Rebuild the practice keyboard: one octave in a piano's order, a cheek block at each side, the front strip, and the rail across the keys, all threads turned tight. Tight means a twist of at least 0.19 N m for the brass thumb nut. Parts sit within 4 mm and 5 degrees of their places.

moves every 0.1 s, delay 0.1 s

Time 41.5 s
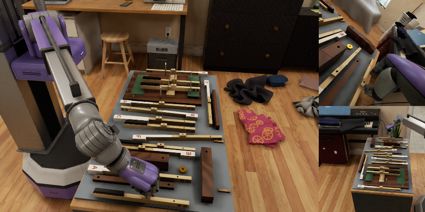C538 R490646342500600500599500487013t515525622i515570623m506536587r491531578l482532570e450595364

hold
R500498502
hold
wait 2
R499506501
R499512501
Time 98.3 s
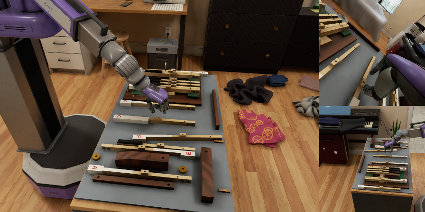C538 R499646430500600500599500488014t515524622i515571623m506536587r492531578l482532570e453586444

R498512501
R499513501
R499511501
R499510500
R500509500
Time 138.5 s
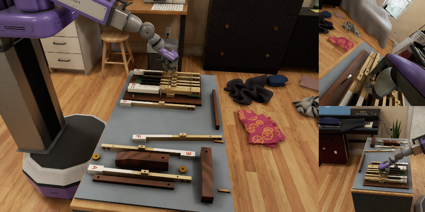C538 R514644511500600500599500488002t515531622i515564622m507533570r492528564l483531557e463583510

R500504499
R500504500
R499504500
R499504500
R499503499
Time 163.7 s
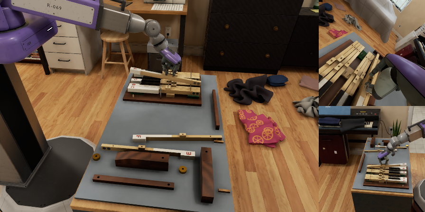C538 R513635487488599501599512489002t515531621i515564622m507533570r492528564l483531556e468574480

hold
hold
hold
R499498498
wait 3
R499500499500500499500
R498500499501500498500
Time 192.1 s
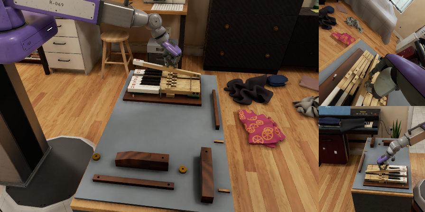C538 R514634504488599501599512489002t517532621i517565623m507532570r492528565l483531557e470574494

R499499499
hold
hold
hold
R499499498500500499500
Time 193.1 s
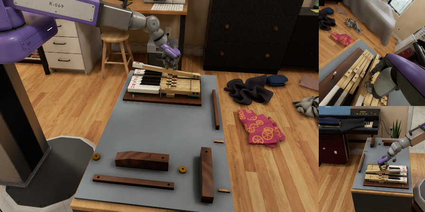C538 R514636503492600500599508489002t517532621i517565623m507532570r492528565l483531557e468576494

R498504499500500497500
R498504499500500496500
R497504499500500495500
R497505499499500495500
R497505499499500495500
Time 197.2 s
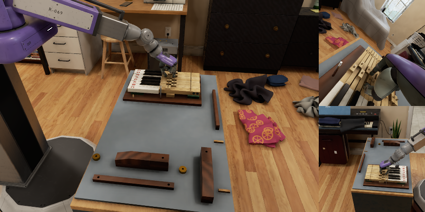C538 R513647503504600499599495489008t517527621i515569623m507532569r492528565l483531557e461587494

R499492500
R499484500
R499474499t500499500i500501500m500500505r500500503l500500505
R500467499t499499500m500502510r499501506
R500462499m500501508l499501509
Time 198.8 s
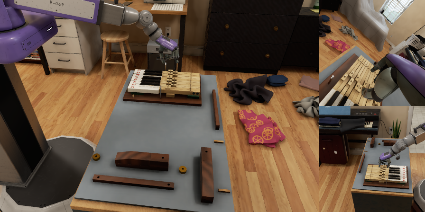C538 R513628503505600499599495489041t514511624i517586623m504548607r490537595l482535578e460571494

Rm502530504r499548506l494551507
Ri501503499m502517499r501524497l499530496
Rm501510499r501509498l501513495
R500499498t500501500i500498501m500499500r500501499l501501499
R504499493t500505500i500495502m500492500r500495499l501496502
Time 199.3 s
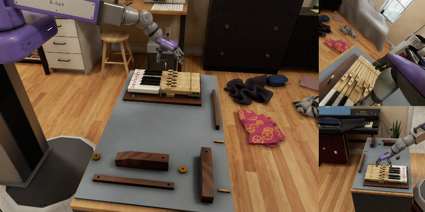C538 R513628503505600499599495489093t515490622i521603619m504603623r487604620l471597601e460571494

R510500486t500508500i500492502m500488500r500492499l500493503
R519501473t500510500i500491503m500489500r500490499
R526502461t500510500i500491502m500489500r500490500l500494502
R532502450t500511500i500493502m500490500r500490500l500494502
R533502443500501501500t499510500i500492501m500494500r500489500l500494502
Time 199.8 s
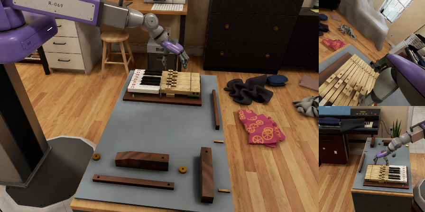C538 R520628493504600500599496490074t516501622i521592622m504588623r487592619l472590604e467572485

R532502438t499509500i500493501m500495500r500494500l500495502
R529503435t500507500i500495500m500496500r500495500l501495501
R525503434t500506500r500496500l501498500
R521502434t500500499l500498501
R518502431500501501500t500500499i500497500
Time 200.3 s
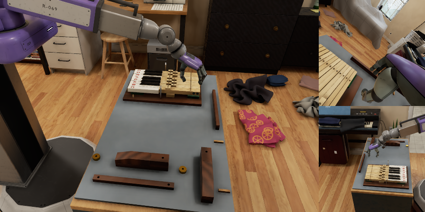C538 R536630461503600500599497489052t515515622i521583623m504580623r488581619l473582606e483573459

R515503432t500501500i500496500r500499500l500501500
R511503431t500501500i501500500l500499500
R507502430499500500500t500504500i500498500m500498500
R504502429t500499500i500499500m500499500l500499500
R501502430t500502500i500498500m500499500
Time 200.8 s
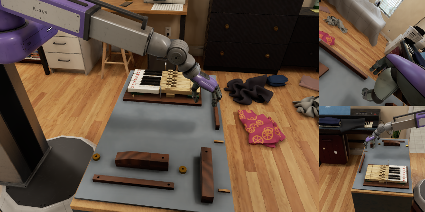C538 R544632425502600500599499489048t515516622i521581623m504579623r488579619l472580607e491575429

R497503430500501501500t500499500m500501500
R494503431t500501500
R492502432
R489503433
R488507441
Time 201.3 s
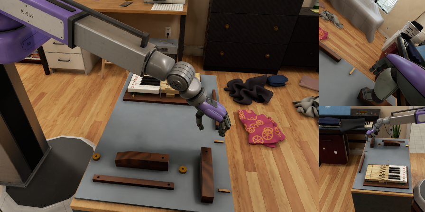C538 R543634388500600501599500488047t515517622i521579623m504579623r488579619l472580606e492577397

R489512453
R492517468499501501500
R494519482
R497516493
R499511498
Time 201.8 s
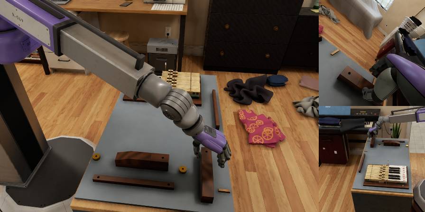C538 R538641366500600500599500487047t515517622i521579623m504579623r488579619l472580606e490583378

hold
R499501501
hold
hold
hold
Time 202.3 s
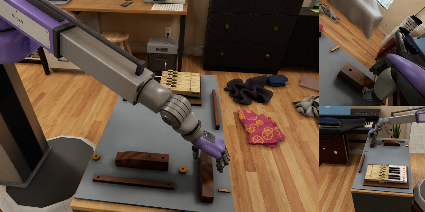C538 R538645366500600500599500487047t515517622i521579623m504579623r488579619l472580606e489586378

hold
hold
R499499501
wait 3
R499504500
R499510500
R499513500
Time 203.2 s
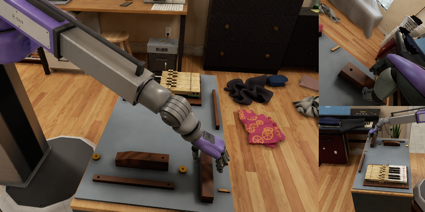C538 R538646366500600500599500487047t515517622i521579623m504579623r488579619l472580606e489587378

R499512500
R499509500
R499506500
hold
hold
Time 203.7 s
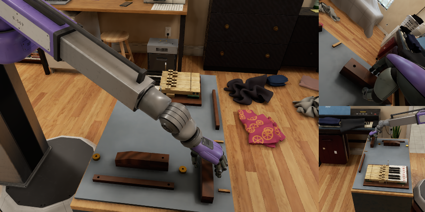C538 R538651366500600500599500487047t515517622i521579623m504579623r488579619l472580606e489592378

hold
Rt500502500i500496500m500496500r500497500l500488501
Rt500506500i500493500m500492500r500493500
Rt500509500i500490500m500490500r500490500
Rt500510500i500494500m500494500r500493500
Rt500503500i500494500m500499500r500495500
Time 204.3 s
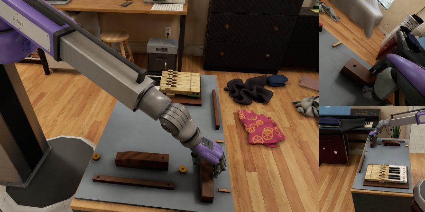C538 R538651366500600500599500487035t515522622i521572623m504572623r488573619l472569607e489592378

Rt500503499i500496499m500497499r500499500l500498500
Rt501513496i499491498m500494498r500498500l500497500
Rt502523492i499487497m500492498r500497499
Rt502525491i499486497m500493498r500496499
Rt502525491i500485497m500492498
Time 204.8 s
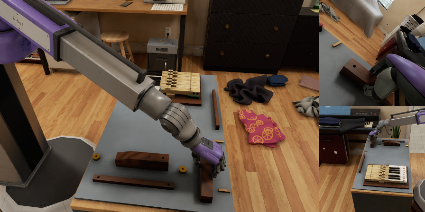C538 R538651366500600500599500487029t515525622i521569623m504569623r487569620l472566607e489592378

Rm500491497l501498500
hold
hold
R500495500
R500490500
R499482500
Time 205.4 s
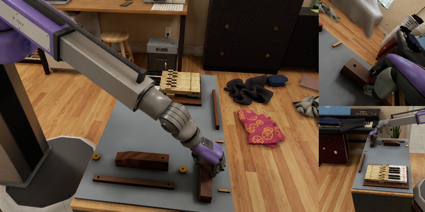C538 R538651366500600500599500487028t516525622i521569623m503569623r487569619l473564607e489592378

R499475500500499500500
R499467500
R499463501
R499462501500501500500
R501464504500502500500
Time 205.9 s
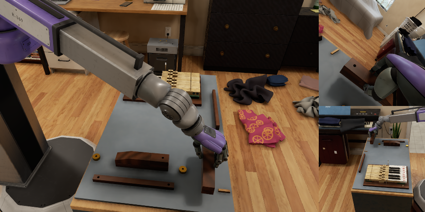C538 R538638366500600500599500488028t516525622i521569623m503569623r487569619l473564607e489580378

R503469512500505500500
R505475523500509499500
R507484536500514499500t500524491
R507491548500519500500
R504495557500522500500
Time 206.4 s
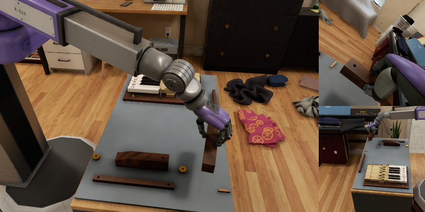C538 R540624375500600500597500475028t516525622i521569623m503569623r487569619l473564607e490568389

R499497560500524500500
R493498562500525500500
R487499561500525500500
R480499559500524500500
R476499557500524500500
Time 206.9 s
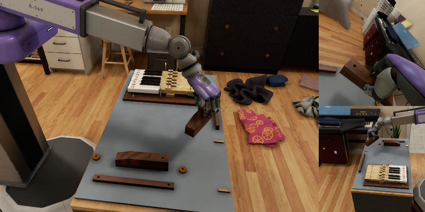C538 R539623406500600500578500437028t515525622i521569623m503569623r487569619l473564607e491567426

R471499555501524500500
R467499553501523500500
R464499550500522500500
R462499548500521501500
R459499547501521501500
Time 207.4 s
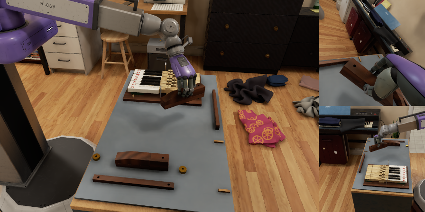C538 R523623435501600499545499411028t515525622i521569623m503569623r487569619l473564607e482567458

R456499546501520501500
R454500543501519501500
R454500541501519501500
R457502537502518501500
R461505532502516501500
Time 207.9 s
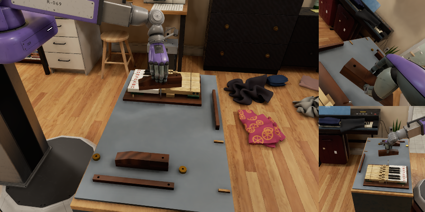C538 R501623458501600498511498401028t515525622i521569623m503569623r487569619l473564607e470566481

R470508523501511502500
R480509515501507502500
R489509508501504501500
R495507502501502501500
hold
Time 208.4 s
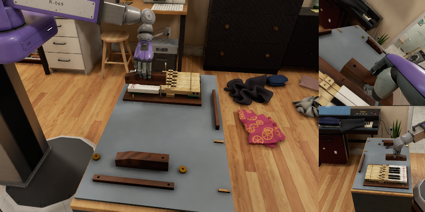C538 R487627470501600499493499400028t515525622i521569623m503569623r487569619l473564607e462569490

hold
hold
R500499499
hold
R500500498t499524491i499484496
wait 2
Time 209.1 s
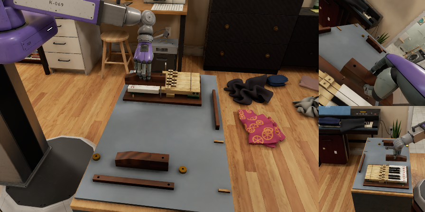C538 R487628470500600499492499400028t515525622i521569623m503569623r487569619l473564607e463570490

hold
R499498499500501500500i500485497m501492498
R499498499501502500500
R499500499501502500500
R499502499
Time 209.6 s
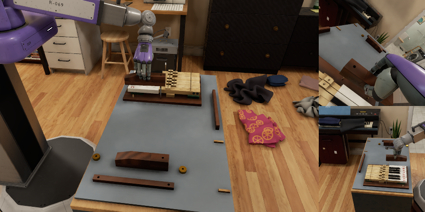C538 R487628470500600500491500400029t514525622i521568623m504569623r487569619l473564607e463570490

R499504499
R499505499
R499504499t502524491i500486496
hold
hold
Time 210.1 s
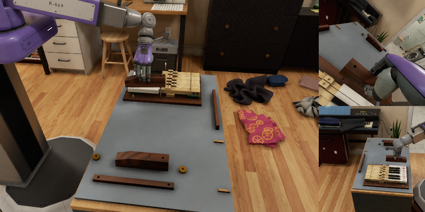C538 R487630470500600500490500400029t514525622i521568623m504569623r487570619l473564607e463572490

hold
hold
R500496499
R500493499
R500492499
R500492499
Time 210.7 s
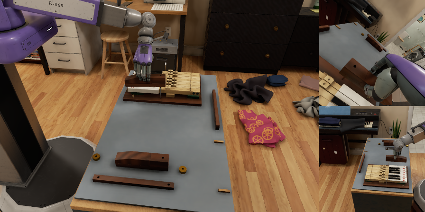C538 R487629470500600500490500400029t514525622i521568623m504569623r487570619l473564607e463571490

hold
R499497499
Rt503524492
hold
R500499499
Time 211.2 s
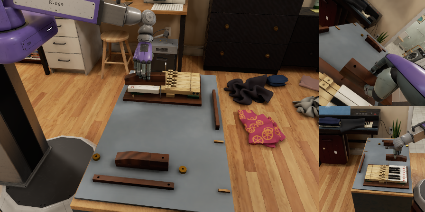C538 R487627470500600500490500400029t515525622i521568623m504569623r487569619l473564607e463570490

R500500499500501502500
R500501499500502505500
R500503499500502504500
R500505499
R499505499
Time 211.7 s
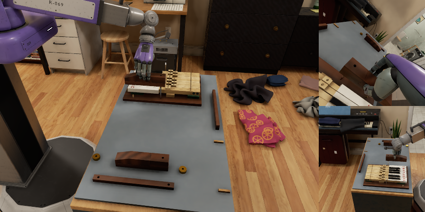C538 R487628470496600500488499401029t515525622i521568623m504569623r487569619l473564607e466571490

R499504499
hold
hold
R500500499
hold
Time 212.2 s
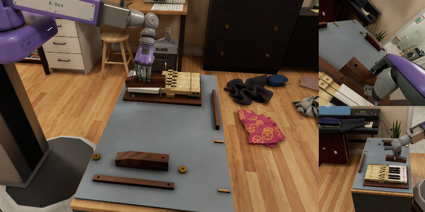C538 R487630469496600500488499401029t515525622i521568623m504569623r487569619l473564607e466572490

R500499499
R499496499
R499494499
R499492499
R500492500
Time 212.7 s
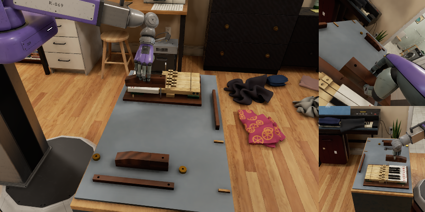C538 R487630469496600500488499401029t516525622i521568623m504569623r487569619l473564607e466572490

R500494500
hold
hold
hold
R499499498500499501500
R499500498500498503500
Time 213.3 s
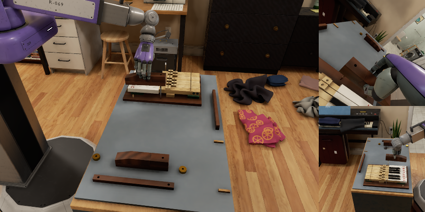C538 R487628470496600500488499401029t516525622i521568623m504569623r487569619l473564607e466570490

R499502498500498504500
R499504499
R499505499
R500504500
R500503499
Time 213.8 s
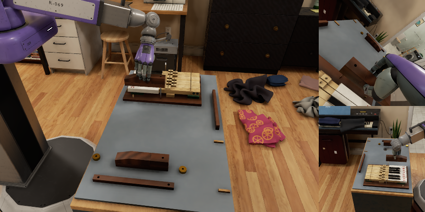C538 R487630469491600500490499400029t516525622i521568623m504569623r487569619l473564607e467572490

hold
hold
hold
R499497500
R499494499
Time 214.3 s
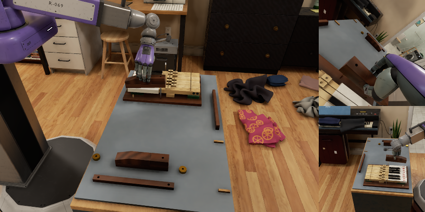C538 R487630469492600500490499400029t515525622i521568623m504569623r487569619l473564607e467573490

R500492499
R500492499t500524492m501492497
R499494499
R499497499
hold
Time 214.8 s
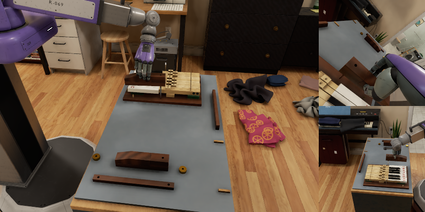C538 R487628469492600500490499400029t515525622i521568623m505569623r487569619l473564607e467570490

hold
R500499500501500501500
R501500500501500502500
R501501500501500502500
R500503500
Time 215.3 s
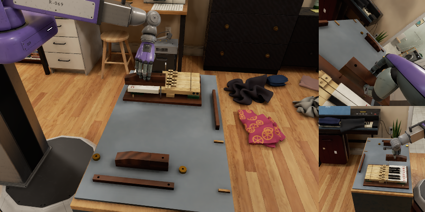C538 R487628470490599500490499400029t515525622i521568623m505569623r487569619l473564607e468570490

R499504499
R499505499
R499503499
hold
hold
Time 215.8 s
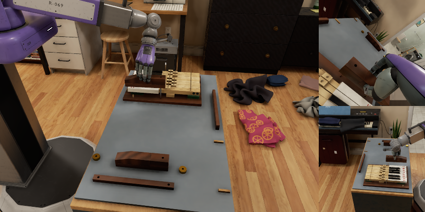C538 R487630470489599501490500400029t515525622i521568623m505569623r487569619l473564607e469572490

hold
R500499499
R500500499
R499501499500499500500
R499502499
R499504499
R499504499
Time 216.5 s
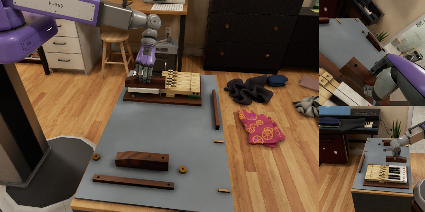C538 R487632470489599501491500400029t515525622i521568623m505569623r487569619l473564607e468573490

R499504499
R500504499
R500504499
R500504500
R499504500
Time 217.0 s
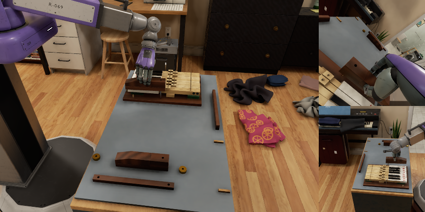C538 R487635470489599500491499400029t515525622i521568623m505569623r487569619l473564607e469576490

R499504499t502525492i499486497m500492497r501496499
R500504499
R500504499
R499504499
R499504499
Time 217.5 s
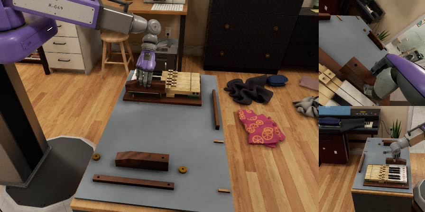C538 R487637470489599501491500400029t516525622i521569623m505569623r488568619l473564607e469578490

R499504499
R500504499
R500504499
R500504499
R499504499
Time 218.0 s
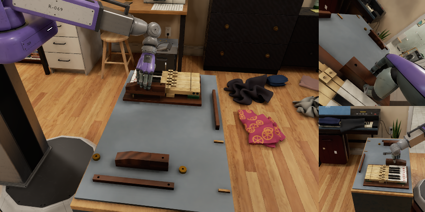C538 R487640470489599501491500400029t516525622i521568623m505569623r488568619l473564607e469581490

R499504500500501500500
R499504500
R500504499
R500504499t500524491r500497499
R500504499
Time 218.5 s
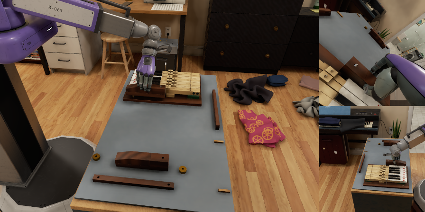C538 R487643470489599500490499400029t516525622i521568623m505569623r488568619l473564607e469583490

R499504499
R499504499
R499504499
R500504499
R500504499
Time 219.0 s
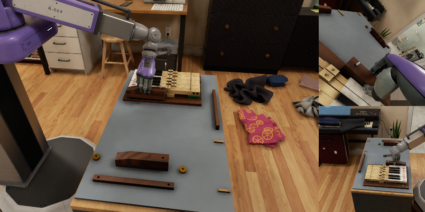C538 R487646470489599500490499400029t516525622i521569623m505569623r488568619l473564607e469585490

R499503499
hold
hold
hold
R500499500t500513497i500493499m500496499r500499500
Rt499500500i500499500m500499500r500501500
